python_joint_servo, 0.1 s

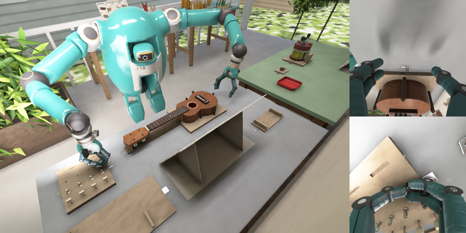R joints 48 70 -45 88 72 -80 -34, 480 -431 14, 7 -7 -100, 50 86 -3, 0, tips 0 -10 129, 12 9 131, -12 5 129. L joints 63 84 -69 101 -75 62 28, 427 344 56, 1 -28 -96, 100 5 -1, 89, tips 0 54 145, 12 -53 147, -12 -53 147. Torso joints 479. Base. Camera 995 -347 646, -63 38 -68, 54 84 -3
right.servo_j([0.835, 1.220, -0.792, 1.528, 1.258, -1.396, -0.598])
right.gripper.move(0.000)
right.move_thumb(0.000, -0.010, 0.129)
right.move_index(0.012, 0.009, 0.131)
right.move_middle(-0.012, 0.005, 0.129)
left.servo_j([1.097, 1.471, -1.212, 1.755, -1.314, 1.087, 0.487])
left.gripper.move(0.089)
left.move_thumb(0.000, 0.054, 0.145)
left.move_index(0.012, -0.053, 0.147)
left.move_middle(-0.012, -0.053, 0.147)
torso.move(0.479)
base.move(0.000, 0.000, 0.000)

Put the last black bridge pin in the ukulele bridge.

right.servo_j([0.844, 1.231, -0.785, 1.542, 1.268, -1.412, -0.593])
right.move_thumb(0.000, -0.007, 0.128)
right.move_index(0.012, 0.004, 0.129)
right.move_middle(-0.012, 0.004, 0.129)
